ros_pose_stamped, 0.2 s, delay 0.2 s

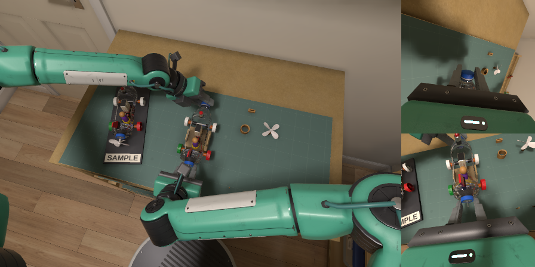R 396 189 71, 66 25 -71, 36 -93 0, 27. L 602 270 71, 37 -49 -79, 28 -75 60, 29. Base. Camera 306 61 700, 29 24 -93, 58 -82 -3
right_pose: {position: {x: 0.3961, y: 0.1892, z: 0.0713}, orientation: {x: -0.908, y: -0.168, z: -0.378, w: 0.069}}
right_gripper: {position: 0.0273}
left_pose: {position: {x: 0.6020, y: 0.2699, z: 0.0711}, orientation: {x: 0.925, y: 0.197, z: 0.135, w: 0.294}}
left_gripper: {position: 0.0294}
base: {forward: 0.0000, left: 0.0000, turn_left: 0.000}

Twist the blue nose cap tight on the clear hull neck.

right_pose: {position: {x: 0.3964, y: 0.1889, z: 0.0715}, orientation: {x: -0.909, y: -0.166, z: -0.377, w: 0.070}}
right_gripper: {position: 0.0008}
left_pose: {position: {x: 0.6007, y: 0.2711, z: 0.0679}, orientation: {x: 0.847, y: 0.198, z: 0.162, w: 0.467}}
left_gripper: {position: 0.0246}
base: {forward: 0.0001, left: 0.0000, turn_left: 0.000}
